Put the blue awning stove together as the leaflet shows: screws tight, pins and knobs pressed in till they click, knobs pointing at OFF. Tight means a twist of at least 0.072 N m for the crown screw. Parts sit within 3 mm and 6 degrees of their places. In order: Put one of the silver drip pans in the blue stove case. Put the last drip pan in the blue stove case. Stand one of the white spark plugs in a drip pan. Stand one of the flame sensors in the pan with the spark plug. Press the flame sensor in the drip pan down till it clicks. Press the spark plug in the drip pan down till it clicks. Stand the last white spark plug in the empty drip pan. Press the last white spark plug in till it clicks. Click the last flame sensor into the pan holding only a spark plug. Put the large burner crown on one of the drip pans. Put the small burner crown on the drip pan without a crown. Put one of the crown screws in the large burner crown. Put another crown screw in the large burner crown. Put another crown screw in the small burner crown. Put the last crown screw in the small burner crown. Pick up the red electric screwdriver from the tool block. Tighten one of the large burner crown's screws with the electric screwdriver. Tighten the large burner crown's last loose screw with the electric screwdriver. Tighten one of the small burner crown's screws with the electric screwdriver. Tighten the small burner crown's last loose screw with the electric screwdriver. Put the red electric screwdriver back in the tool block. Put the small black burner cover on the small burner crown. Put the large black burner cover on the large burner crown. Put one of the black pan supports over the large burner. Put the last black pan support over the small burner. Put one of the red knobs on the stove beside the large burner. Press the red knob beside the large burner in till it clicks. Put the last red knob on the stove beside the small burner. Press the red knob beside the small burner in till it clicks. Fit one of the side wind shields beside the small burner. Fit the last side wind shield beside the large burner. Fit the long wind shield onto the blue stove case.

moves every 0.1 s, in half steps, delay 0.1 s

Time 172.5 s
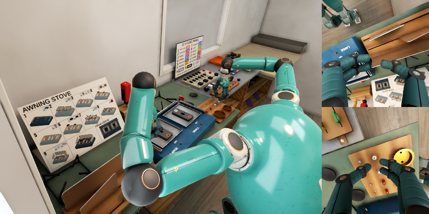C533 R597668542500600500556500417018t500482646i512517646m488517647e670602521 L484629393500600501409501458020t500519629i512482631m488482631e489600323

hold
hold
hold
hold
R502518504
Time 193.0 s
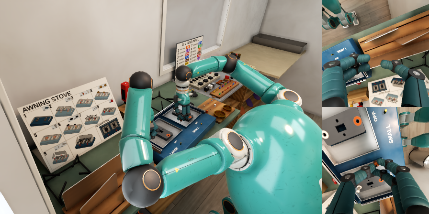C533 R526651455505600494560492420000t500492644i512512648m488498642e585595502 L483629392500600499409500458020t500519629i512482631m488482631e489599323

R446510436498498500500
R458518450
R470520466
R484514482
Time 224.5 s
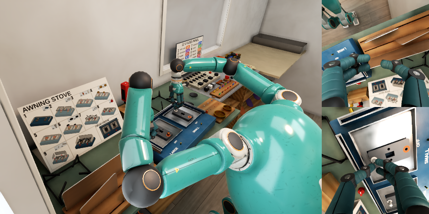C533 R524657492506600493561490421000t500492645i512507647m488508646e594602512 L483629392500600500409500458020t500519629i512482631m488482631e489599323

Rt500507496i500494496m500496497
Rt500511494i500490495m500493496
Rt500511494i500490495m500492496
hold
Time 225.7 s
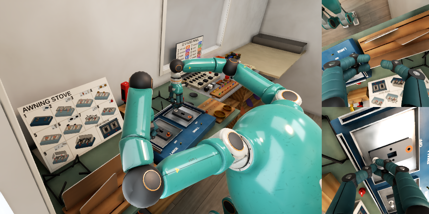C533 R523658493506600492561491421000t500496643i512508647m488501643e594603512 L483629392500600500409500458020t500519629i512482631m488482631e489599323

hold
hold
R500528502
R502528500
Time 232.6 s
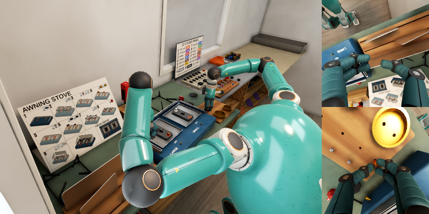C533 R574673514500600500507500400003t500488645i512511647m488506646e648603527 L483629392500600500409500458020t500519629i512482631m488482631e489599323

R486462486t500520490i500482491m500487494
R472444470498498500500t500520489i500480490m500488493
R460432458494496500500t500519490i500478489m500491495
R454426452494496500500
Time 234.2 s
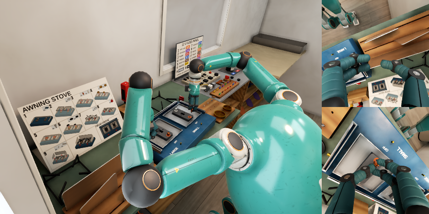C533 R544653481502600491513491401000t500492644i512511647m488498642e611595519 L483629392500600500409500458020t500519629i512482631m488482631e489599323

hold
Rt500517491i500476488
hold
hold
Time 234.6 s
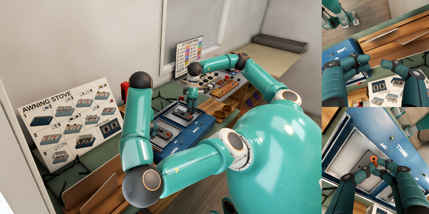C533 R542655479501600490514490401000t500492644i512511647m488498642e609597519 L483629392500600500409500458020t500519629i512482631m488482631e489599323

R504506502
R508512504
R504514502
R500512500
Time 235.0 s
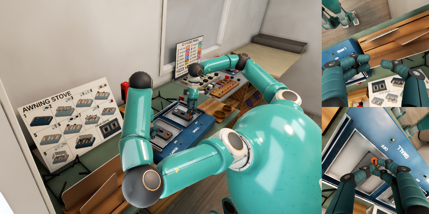C533 R543657479501600490514490401000t500492644i512511647m488498642e610597519 L483629392500600500409500458020t500519629i512482631m488482631e489599323

R498512500
R498512500
R498516500500500498500
R500520502
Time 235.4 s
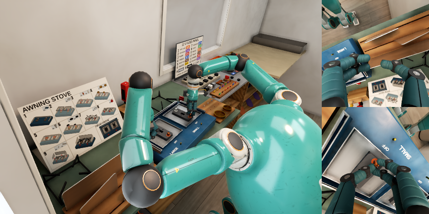C533 R542659479501600490514490401000t500492644i512511647m488498642e609599520 L483629392500600500409500458020t500519629i512482631m488482631e489599323

R500518502
hold
Rt500515492i500475487
hold
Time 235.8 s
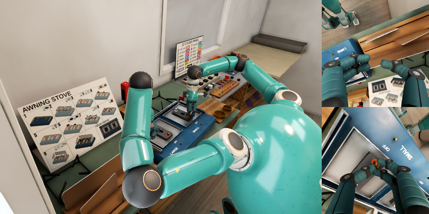C533 R542660479501600490514490401000t500493644i512511647m488498642e609599520 L483629392500600500409500458020t500519629i512482631m488482631e489599323

Rt500512495i500481491m500494498
R502508502t500504498i500493498m500498499
R500504502t500499500i500501500m500501500
R500504502t500498500i500502500m500502500
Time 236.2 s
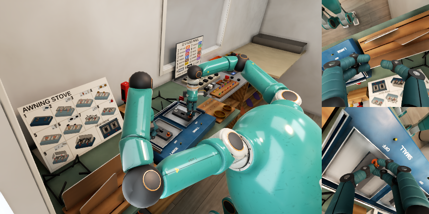C533 R542660479501600490514490401000t500491644i512512647m488499643e609599520 L483629392500600500409500458020t500519629i512482631m488482631e489599323

Rt500497500i500503500m500504500
Rt500496500i500503500m500505500
R500498500t500494501i500503500m500510502
R500486498i500501499m500511503
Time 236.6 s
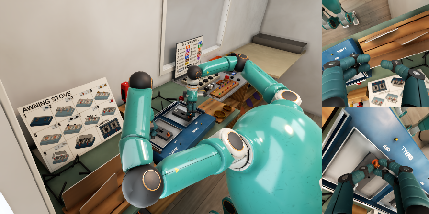C533 R542660480502600490514490401004t500488644i512515647m488503642e609600520 L483629392500600500409500458020t500519629i512482631m488482631e489600323

R498476496m500510503
R498482496i500499500
R498494498m500504501
Rm500502501
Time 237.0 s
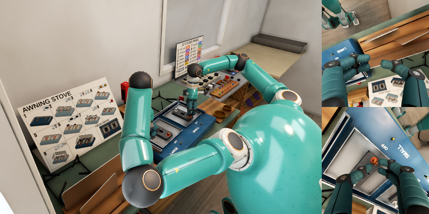C533 R542657479502600491514490401014t500484645i512516647m488514646e609598519 L483629392500600500409500458020t500519629i512482631m488482631e489599323

Rm500502501
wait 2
R502500500
R504500500
R504500500
hold
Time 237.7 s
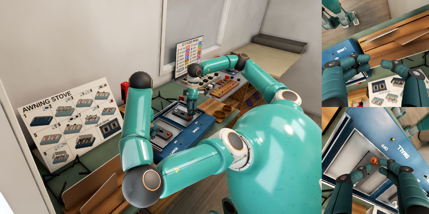C533 R542657479502600491514490401015t500484645i512516647m488515646e609598519 L483629392500600500409500458020t500519629i512482631m488482631e489599323

hold
Rt500503500i500495499m500496500
Rt500504500
Ri500495500m500495500
Rt500504500i500496500m500495500
Rt500504500i500496500m500495500
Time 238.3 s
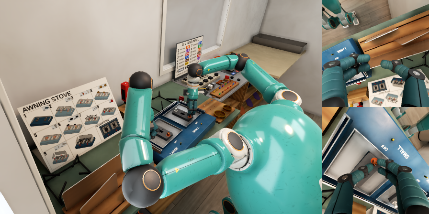C533 R543657479502600491514490401007t500487645i512511646m488512647e609598519 L483629392500600500409500458020t500519629i512482631m488482631e489599323

Ri500495500m500495500
Rt500504500i500495500m500495500
Rt500504500
Rt500502501i500499500m500499500
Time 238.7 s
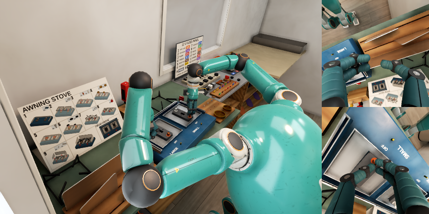C533 R543657479502600491514490401000t500492645i512506647m488506647e609598519 L483629392500600500409500458020t500519629i512482631m488482631e489599323

Rt500504498i500496498m500497498
Rt500509495i500491495m500492496
Rt500514491i500486493m500488494
Ri500487493m500490495
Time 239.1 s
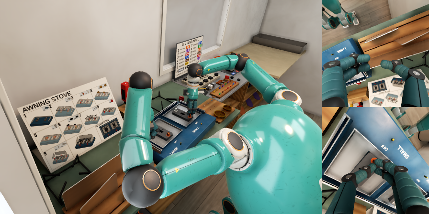C533 R543657479502600491514490401000t500494645i512506647m488503645e609598519 L483629392500600500409500458020t500519629i512482631m488482631e489599323

Rt500509495i500489495m500494497
R496504502t500507497i500491496m500495498
R494508502t500505498i500495498m500496498
R494514502t500506497i500495498m500495498
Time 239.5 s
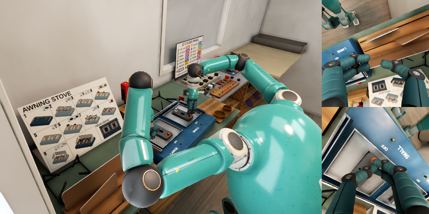C533 R542657479502600491514490401000t500496643i512502645m488502645e609598519 L483629392500600500409500458020t500519629i512482631m488482631e489599323

R496520504t500502499i500498499m500498499
R498526504t500501500i500499500m500499500
R500528502
R502526500i500501501
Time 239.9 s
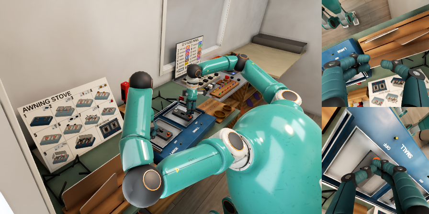C533 R541659480501600491514491401000t500495643i512500644m488502645e609599519 L483629392500600500409500458020t500519629i512482631m488482631e489599323

Rt500503499
Rt500505498i500502501m500501501
Ri500501501
Rt500506497m500500501
R502508496t500502499i500505502m500504501
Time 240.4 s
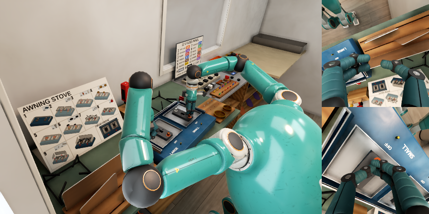C533 R541660480501600490514490402000t500493644i512498643m488499644e609600520 L483629392500600500409500458020t500519629i512482631m488482631e489599323

R502502494t500495500i500512503m500511502e500492498
R502498494t500490501i500517503m500516503
R502496492i500518504m500517504
R500496492t500493501i500518504m500516503
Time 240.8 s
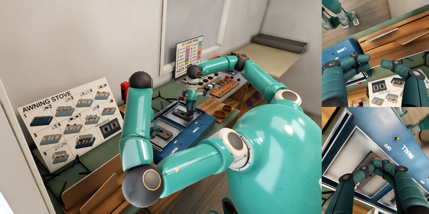C533 R542659480502600491514490401002t500488645i512506644m488507645e609599519 L483629392500600500409500458020t500519629i512482631m488482631e489600323

Ri500509502m500507502
Ri500502500m500502500
Ri500498500m500499500
hold
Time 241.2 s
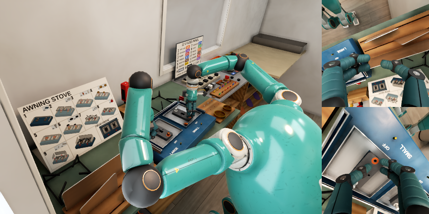C533 R542659479502600490514490401018t500483645i512518647m488518647e608598519 L483629392500600500409500458020t500519629i512482631m488482631e489600323

hold
Rm500511500
Rm500520501
Rm500527503
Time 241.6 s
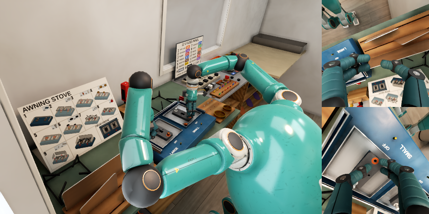C533 R542659479502600490514490401019t500483645i512516647m488521647e608598519 L483629392500600500409500458020t500519629i512482631m488482631e489600323

Rm500527501
Rm500527499
Rm500527496
Rm500527494
